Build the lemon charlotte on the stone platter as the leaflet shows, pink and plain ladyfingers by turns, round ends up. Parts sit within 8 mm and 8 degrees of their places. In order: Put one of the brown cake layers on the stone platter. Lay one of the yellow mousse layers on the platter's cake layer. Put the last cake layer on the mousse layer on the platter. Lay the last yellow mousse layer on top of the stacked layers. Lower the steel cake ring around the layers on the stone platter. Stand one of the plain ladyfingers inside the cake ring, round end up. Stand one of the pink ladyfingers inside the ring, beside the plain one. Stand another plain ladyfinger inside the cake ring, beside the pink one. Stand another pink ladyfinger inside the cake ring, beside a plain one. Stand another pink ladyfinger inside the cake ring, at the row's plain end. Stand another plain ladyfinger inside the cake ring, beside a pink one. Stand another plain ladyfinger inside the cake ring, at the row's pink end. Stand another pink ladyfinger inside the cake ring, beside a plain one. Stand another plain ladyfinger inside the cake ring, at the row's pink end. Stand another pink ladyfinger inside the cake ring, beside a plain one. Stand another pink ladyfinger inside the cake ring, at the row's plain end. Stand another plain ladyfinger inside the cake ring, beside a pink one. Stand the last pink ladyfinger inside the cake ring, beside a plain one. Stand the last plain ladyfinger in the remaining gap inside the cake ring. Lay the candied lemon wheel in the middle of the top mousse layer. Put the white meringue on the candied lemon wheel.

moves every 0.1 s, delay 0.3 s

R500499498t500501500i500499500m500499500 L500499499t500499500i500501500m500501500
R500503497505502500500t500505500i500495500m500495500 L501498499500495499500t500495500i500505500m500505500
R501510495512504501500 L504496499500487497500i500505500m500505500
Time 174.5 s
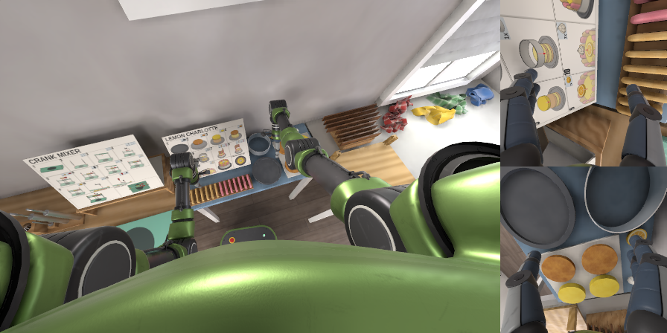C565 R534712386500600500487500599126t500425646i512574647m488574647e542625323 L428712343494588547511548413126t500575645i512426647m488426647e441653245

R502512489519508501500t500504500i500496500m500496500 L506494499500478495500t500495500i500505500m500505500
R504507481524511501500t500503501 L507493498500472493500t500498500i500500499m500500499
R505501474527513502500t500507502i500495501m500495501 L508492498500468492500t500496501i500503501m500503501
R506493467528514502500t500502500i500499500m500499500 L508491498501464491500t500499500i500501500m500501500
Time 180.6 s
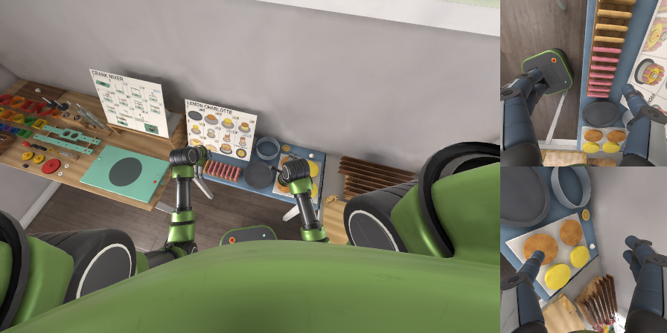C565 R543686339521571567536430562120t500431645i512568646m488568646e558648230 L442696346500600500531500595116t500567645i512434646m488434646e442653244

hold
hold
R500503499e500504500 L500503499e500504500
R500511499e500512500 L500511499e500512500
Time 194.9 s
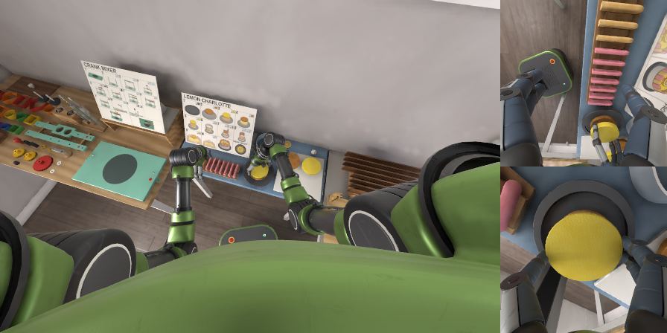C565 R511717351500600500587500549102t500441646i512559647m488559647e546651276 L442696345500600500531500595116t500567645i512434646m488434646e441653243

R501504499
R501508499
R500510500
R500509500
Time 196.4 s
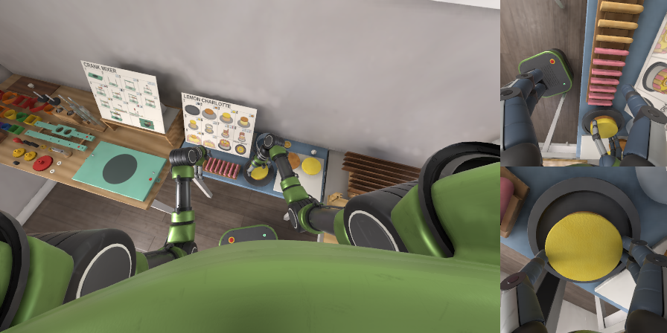C565 R511720351500600500587500549102t500440646i512559647m488559646e546651277 L442696345500600500531500595116t500567645i512434646m488434646e441653243

R512483503500511500500t500494500i500506500m500506500
R524480508500522500500t500495500
R540483513500536500500
R552489517500548500500m500501500
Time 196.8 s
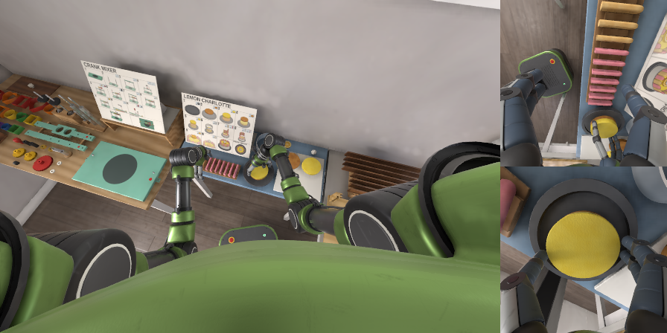C565 R511718351500600500588500548111t500436646i512564647m488564647e546651276 L442696345500600500531500595116t500567645i512434646m488434646e441653243

R561495520501556500500
R564500521501559500500
R566504522501561500500
R566507522501561500500
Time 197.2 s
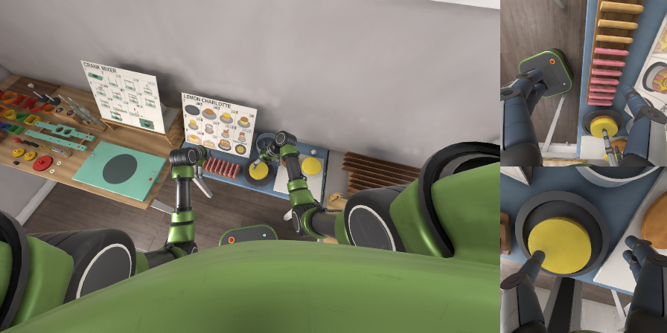C565 R523714355500600499599500512119t500432645i512567647m488567646e549651273 L442696345500600500531500595116t500567645i512434646m488434646e441653243

R565510522501560499500
R562512521501558499500
R553511517501549499500
R541510513501538499500
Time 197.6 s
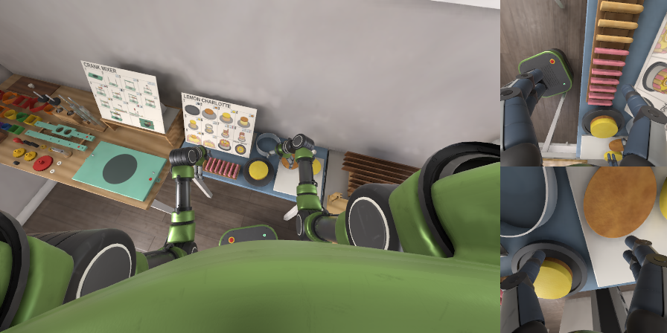C565 R540715361499600500591500458119t500432646i512568647m488568646e551652268 L442696345500600500531500595116t500567645i512434646m488434646e441653243

R525506508501523499500
R513503504501512499500
hold
hold
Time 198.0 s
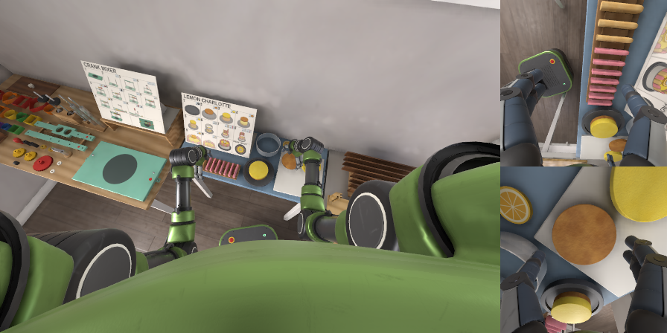C565 R557718367499600500555500417119t500432646i512568647m488568646e552652268 L442696345500600500531500595116t500567645i512434646m488434646e441653243

hold
hold
hold
R499502499
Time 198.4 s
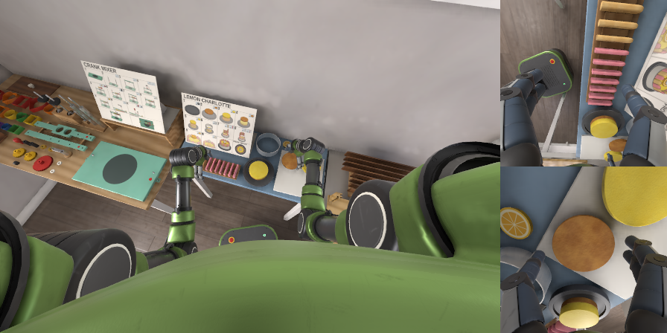C565 R561719368500600500546500411119t500432646i512568647m488568646e553652268 L442696345500600500531500595116t500567645i512434646m488434646e441653243

R497506499
R496511498
R496515498
R497514498
R498512499
R499507499
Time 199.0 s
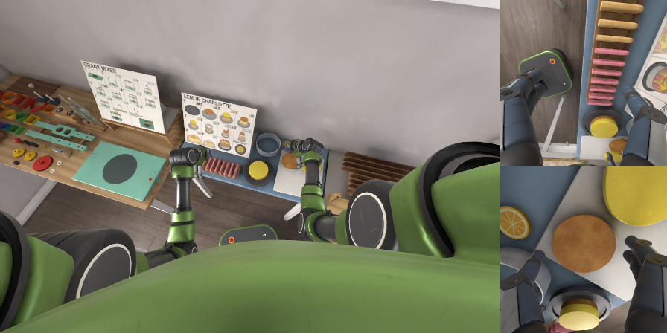C565 R560721368500600500546500411119t500432646i512568647m488568646e553652268 L442696345500600500531500595116t500567645i512434646m488434646e441653243

R500503499
hold
hold
Rt500504500i500496500m500495500
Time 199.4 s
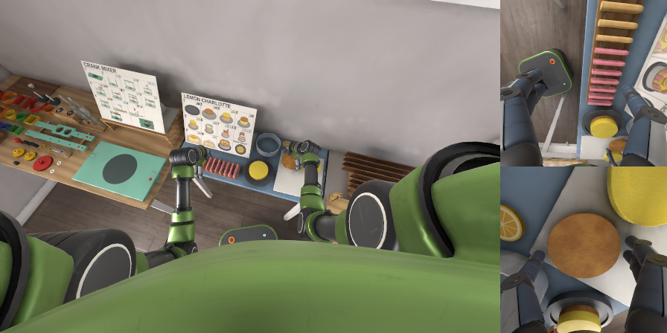C565 R559725368500600500546500411119t500432646i512568647m488568646e553652269 L442696345500600500531500595116t500567645i512434646m488434646e441653243

Rt500505500i500495500
Rt500505500i500495500m500495500
Rt500505500i500495500m500495500
Rt500505500i500495500m500495500
Rt500505500i500495500m500495500
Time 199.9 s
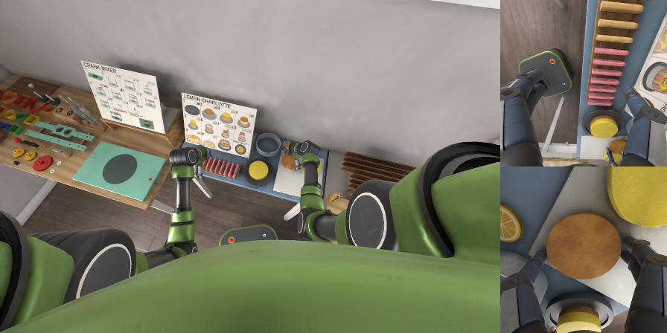C565 R560725368500600500546500411112t500435646i512564647m488564647e553652269 L442696345500600500531500595116t500567645i512434646m488434646e441653243

Rt500502500i500495500m500495500
Rt500502500i500498500m500498500
Rt500504501m500498501
Rt500506501i500498501m500497501
hold
Ri500496500
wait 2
R500495499
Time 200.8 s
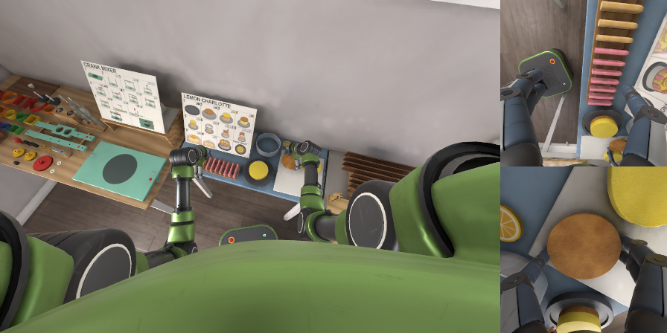C565 R560725368500600500546500411100t500441646i512559647m488558647e553652269 L442696345500600500531500595116t500567645i512434646m488434646e441653243

R499490499
R494481497500498500500
R486474494500496500500
R470471489500491500500
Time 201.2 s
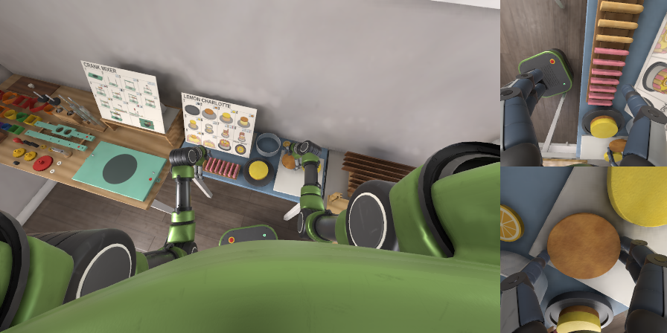C565 R560725368500600500546500411099t500442646i512558646m488558647e553652269 L442696345500600500531500595116t500567645i512434646m488434646e441653243

R455473483500486500500
R442478478500481500500
R435483476500478500500
R432488475499477500500
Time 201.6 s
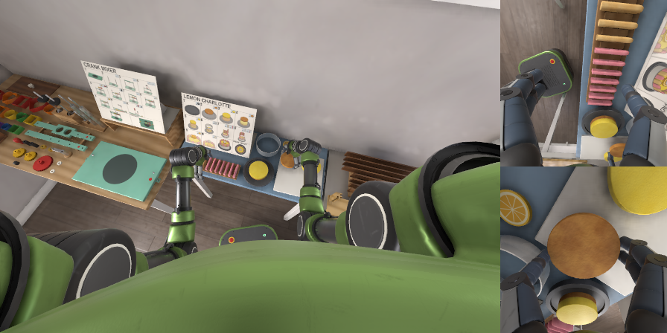C565 R554717366500600500551500414099t500442646i512558646m488557647e552652266 L442696345500600500531500595116t500567645i512434646m488434646e441653243

R430491474499477501500
R430495474499477501500
R433498475500478501500
R444500479500481501500
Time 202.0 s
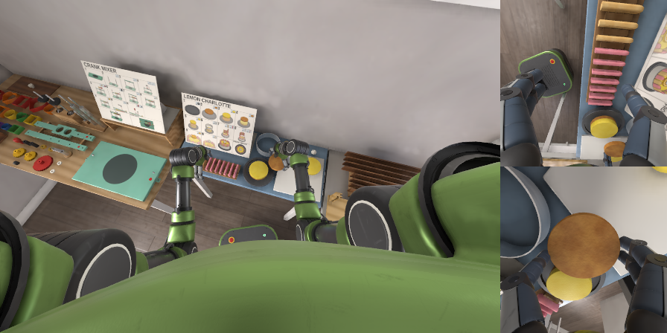C565 R538713361501600501566500425098t500442646i512558646m488557647e551653261 L442696345500600500531500595116t500567645i512434646m488434646e441653243

R458501484500486501500
R474501490
R486501495500496501500i500496501m500497500
hold
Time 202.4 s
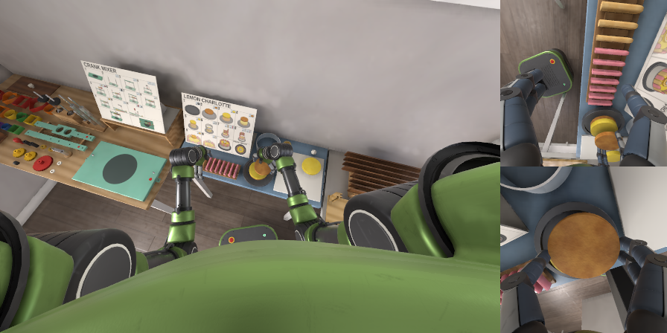C565 R517712353501600500582499442098t500442646i512557646m488557647e550653259 L442696345500600500531500595116t500567645i512434646m488434646e441653243

hold
hold
hold
hold
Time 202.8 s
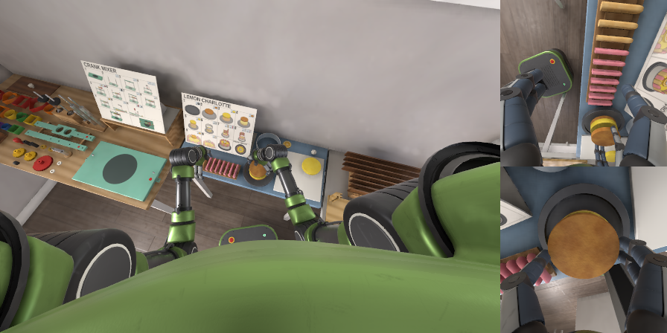C565 R511712351500600500586500448097t500442646i512557646m488556647e550653259 L442696345500600500531500595116t500567645i512434646m488434646e441653243

R501502499
R501504499
R501508499
R500510499
R500509499
R500507499
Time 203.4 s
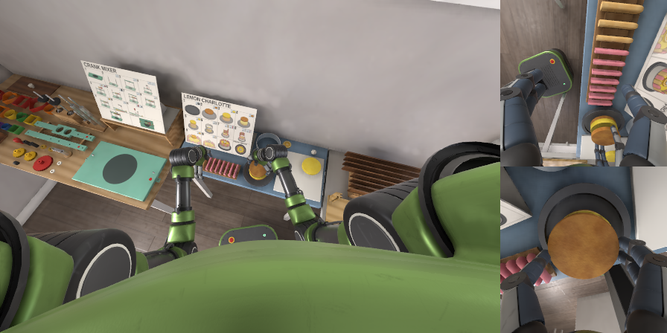C565 R511713351500600500586500449097t500443646i512556647m488556647e550653259 L442696345500600500531500595116t500567645i512434646m488434646e441653243

hold
hold
hold
hold
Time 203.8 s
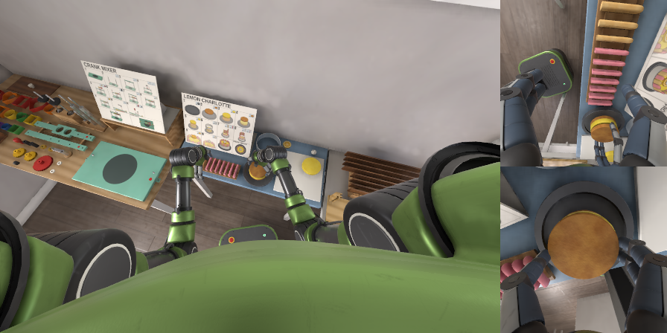C565 R511716351500600500586500449097t500443646i512556647m488556647e550653259 L442696345500600500531500595116t500567645i512434646m488434646e441653243

Rt500502500i500499500m500499500
R501498499t500499500i500501500m500501500
Rt500498500i500502500m500502500
R501497499t500497500i500503500m500503500
R504492499500501500500t500496500i500504500m500504500
R512486500501503500500t500492500i500508500m500508500
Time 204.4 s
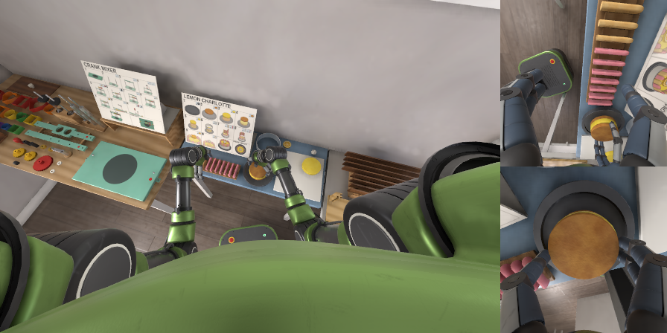C565 R511716351500600500586500449098t500442646i512557647m488557647e550653259 L442696345500600500531500595116t500567645i512434646m488434646e441653243

R531484502503509501500t500492500i500508500m500509500
R553485504506515502500
R573491505507520502500i500503500
R585496506507524502500
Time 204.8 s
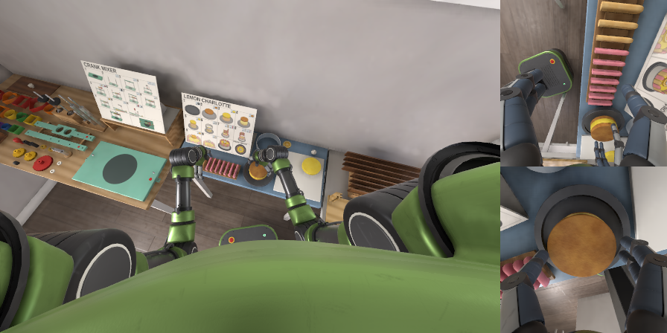C565 R513714351500600501585500447110t500436646i512563647m488563647e550653259 L442696345500600500531500595116t500567645i512434646m488434646e441653243

R591501507506526500500
R594505508503527500500
R595508509501527499500
R595510509498527499500
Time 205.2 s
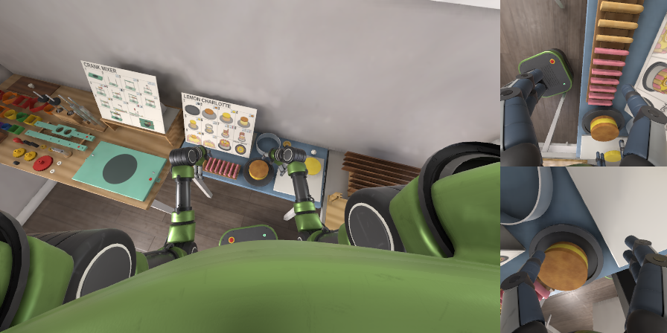C565 R530711353498600507575506434119t500432646i512567647m488568647e551653252 L442696345500600500531500595116t500567645i512434646m488434646e441653243

R594512509495526499500
R591514508493525500500
R578514507493522500500
R561512505494517500500
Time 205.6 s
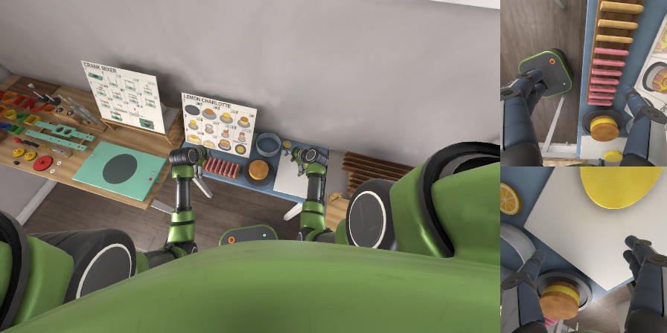C565 R562713356500600508550507414119t500432646i512568647m488568647e549653252 L442696346500600500531500595116t500567645i512434646m488434646e441653244

R539507503496511500500
hold
hold
hold
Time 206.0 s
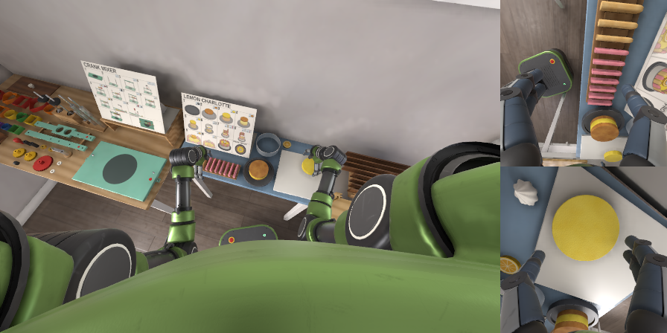C565 R585718358500600501530501405119t500432646i512568647m488568647e553653262 L442696345500600500531500595116t500567645i512434646m488434646e441653243

hold
hold
hold
hold
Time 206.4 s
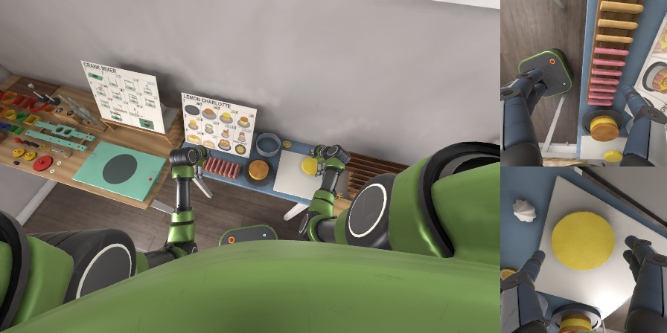C565 R589718358500600500526500404119t500432646i512568647m488568647e554652265 L442696345500600500531500595116t500567645i512434646m488434646e441653243

R500504500t500503500i500496500m500496500
R499508500t500504500m500495500
R499514500t500504500i500496500
R499517500t500504500i500496500m500496500
R499516499t500504500i500496500m500496500
R499512499t500504500i500496500m500496500
